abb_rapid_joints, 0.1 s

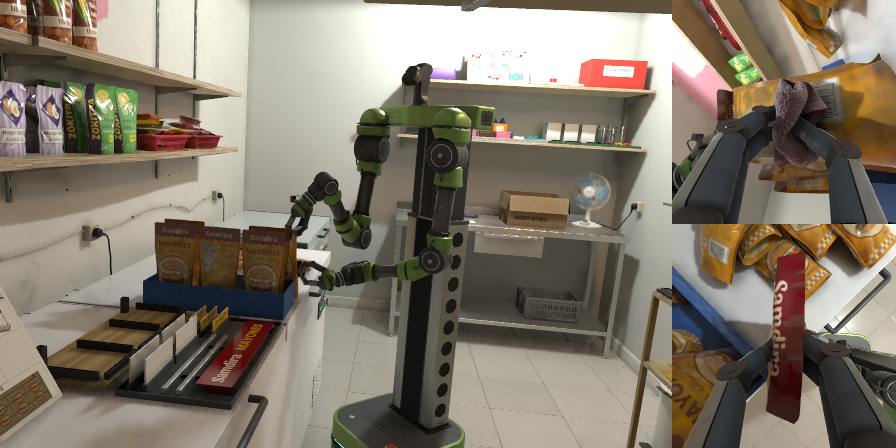R joints -23 6 133 -28 -100 169, 470 -174 1085, 7 -41 -91, -99 -17 0, 0, tips 0 -11 149, 12 3 146, -12 1 143. L joints -66 -5 81 -81 -53 64, 428 -175 942, 80 -51 32, 52 30 -80, 1, tips 0 12 145, 12 -7 147, -12 -5 147. Torso joints 680. Base. Camera 1457 1576 1477, -55 -82 -17, -83 55 6
T_ROB_R: MoveAbsJ [-22.9,6.0,133.4,-27.8,-99.7,169.2], vmax, fine, tool0;
T_ROB_R: g_MoveTo 0.0;
T_ROB_R: Set_thumb [0.0,-10.5,149.1];
T_ROB_R: Set_index [11.5,3.0,146.0];
T_ROB_R: Set_middle [-11.5,0.9,143.4];
T_ROB_L: MoveAbsJ [-66.4,-4.7,81.0,-80.8,-52.6,64.1], vmax, fine, tool0;
T_ROB_L: g_MoveTo 0.5;
T_ROB_L: Set_thumb [0.0,11.9,144.9];
T_ROB_L: Set_index [11.5,-6.6,147.2];
T_ROB_L: Set_middle [-11.5,-4.9,146.8];
Set_torso [680.4];
Set_base [0.0,0.0,0.0];

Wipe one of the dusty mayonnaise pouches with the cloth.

T_ROB_R: MoveAbsJ [-22.9,6.0,133.5,-27.9,-99.9,169.1], vmax, fine, tool0;
T_ROB_R: Set_thumb [0.0,16.2,135.2];
T_ROB_R: Set_index [11.5,-9.1,140.5];
T_ROB_R: Set_middle [-11.5,-8.0,140.5];
T_ROB_L: MoveAbsJ [-65.5,-5.5,91.6,-74.2,-54.4,52.2], vmax, fine, tool0;
T_ROB_L: g_MoveTo 0.0;
T_ROB_L: Set_thumb [0.0,-10.3,133.8];
T_ROB_L: Set_index [11.5,13.2,136.9];
T_ROB_L: Set_middle [-11.5,12.9,138.1];
Set_base [0.1,0.0,0.0];
